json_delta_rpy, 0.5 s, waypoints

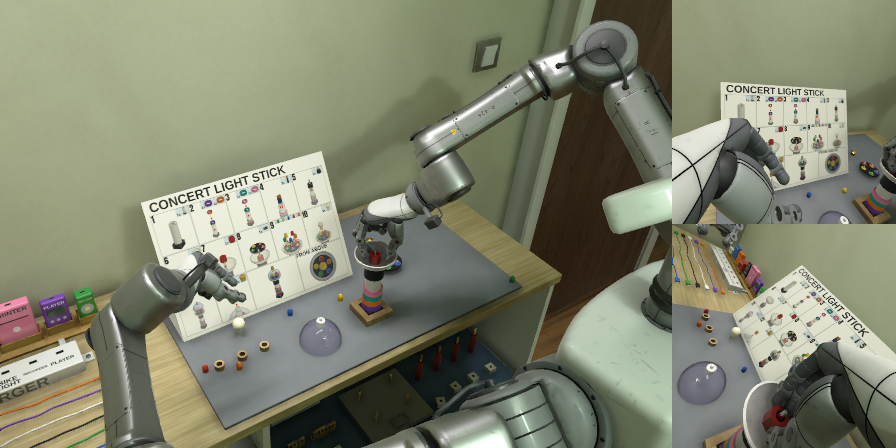R 605 -1 178, 6 4 -100, 82 57 7, 21, tips 15 32 134, 26 69 136, 7 68 136, -11 44 71. L 608 322 246, -11 -69 -71, -99 16 0, 13, tips 15 -30 134, 16 -71 135, 7 -47 80, -11 -43 71. Base. Camera -137 686 986, 64 -50 -59, -60 -80 3

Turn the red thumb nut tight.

{"right": {"position": {"x": -0.1, "y": 0.5, "z": -0.2}, "rotation": {"roll": 0.0, "pitch": 0.3, "yaw": -28.8}, "grip": 0.02, "thumb": {"thumb_x": 1.8, "thumb_y": 16.7, "thumb_z": -4.7}, "index": {"index_x": -1.7, "index_y": -10.9, "index_z": -2.9}, "middle": {"middle_x": -1.0, "middle_y": -8.9, "middle_z": -2.7}, "ring": {"ring_x": 0.0, "ring_y": 0.0, "ring_z": -3.0}}, "left": {"position": {"x": 0.0, "y": -0.1, "z": 0.0}, "grip": 0.12, "thumb": {"thumb_x": -0.1, "thumb_y": 0.4, "thumb_z": 0.0}, "index": {"index_x": 0.0, "index_y": 0.7, "index_z": -0.1}, "middle": {"middle_x": -0.2, "middle_y": -0.2, "middle_z": 0.0}, "ring": {"ring_x": 0.2, "ring_y": -0.7, "ring_z": -1.4}}, "base": {"forward": 0.1, "left": -0.1, "turn_left": 0.0}}
